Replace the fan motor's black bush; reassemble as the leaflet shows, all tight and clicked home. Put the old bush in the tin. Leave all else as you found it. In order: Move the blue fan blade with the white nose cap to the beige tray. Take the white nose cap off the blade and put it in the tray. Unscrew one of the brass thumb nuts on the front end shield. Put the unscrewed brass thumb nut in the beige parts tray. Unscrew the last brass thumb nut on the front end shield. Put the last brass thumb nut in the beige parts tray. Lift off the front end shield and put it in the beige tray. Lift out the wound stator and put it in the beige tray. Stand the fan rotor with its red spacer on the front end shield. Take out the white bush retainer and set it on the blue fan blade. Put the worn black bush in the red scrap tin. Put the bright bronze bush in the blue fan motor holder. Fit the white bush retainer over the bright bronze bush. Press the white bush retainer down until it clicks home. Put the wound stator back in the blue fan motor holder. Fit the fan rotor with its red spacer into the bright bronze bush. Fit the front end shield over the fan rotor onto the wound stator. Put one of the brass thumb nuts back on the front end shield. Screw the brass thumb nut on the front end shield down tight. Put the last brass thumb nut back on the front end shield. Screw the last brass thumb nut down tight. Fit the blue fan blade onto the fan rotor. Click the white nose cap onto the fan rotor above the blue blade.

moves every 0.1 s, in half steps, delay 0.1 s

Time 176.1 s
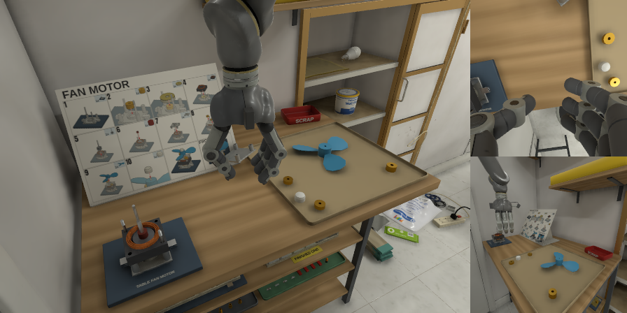C533 R504587372500600500599501517043t500466675i530533678m500532678r470533678e551441332

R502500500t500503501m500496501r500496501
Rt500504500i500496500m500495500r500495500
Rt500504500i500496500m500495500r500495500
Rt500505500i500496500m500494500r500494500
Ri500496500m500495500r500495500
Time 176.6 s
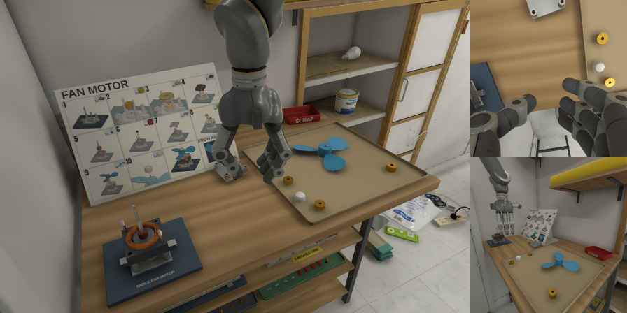C533 R505587372500600500599500516030t500471676i530526678m500525678r470525678e551441332

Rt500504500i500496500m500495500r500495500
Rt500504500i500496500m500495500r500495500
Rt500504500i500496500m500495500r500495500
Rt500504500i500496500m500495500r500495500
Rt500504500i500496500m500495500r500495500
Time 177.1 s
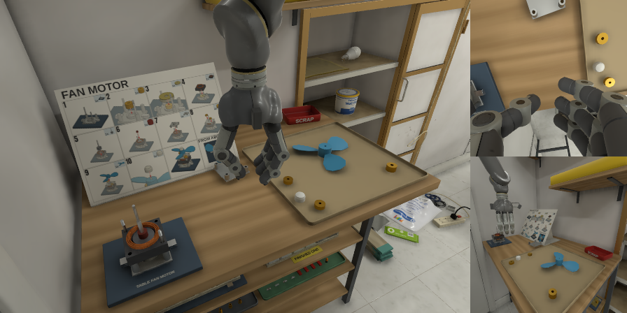C533 R504587372500600500599500516017t500477676i530521678m500518678r470518678e551441332

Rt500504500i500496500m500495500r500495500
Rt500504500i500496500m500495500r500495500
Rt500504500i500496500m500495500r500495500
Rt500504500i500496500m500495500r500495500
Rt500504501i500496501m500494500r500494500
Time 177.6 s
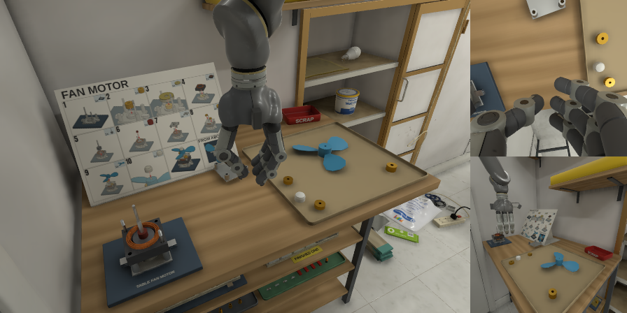C533 R504587372500600500599500516005t500482676i530515678m500511678r470511678e551441332

Rt500504501i500496501m500496500
Rt500505500i500495500
Rt500503500i500498500m500501500r500501501
Rt500490504i500517505m500516505r500524507
Rt500465509i500564505m500538507r500554507
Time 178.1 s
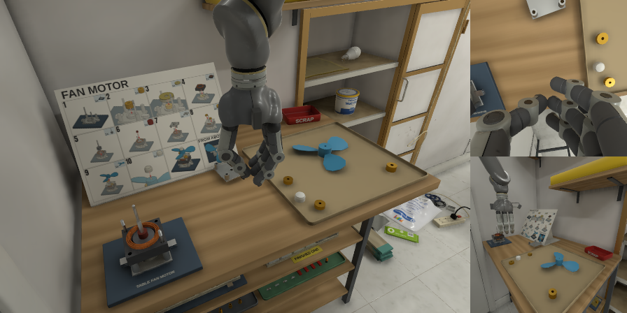C533 R504587372500600500599500516001t500485677i530513679m500510679r470511680e551441332

Rt500437505i500592492m500564504r500594491
Rt500437499i500588479m500567496r500590478
Rt500456495i500555477m500547493
Rt500472493i500525485m500526493r500528483
Rt500483494i500513490r500515488
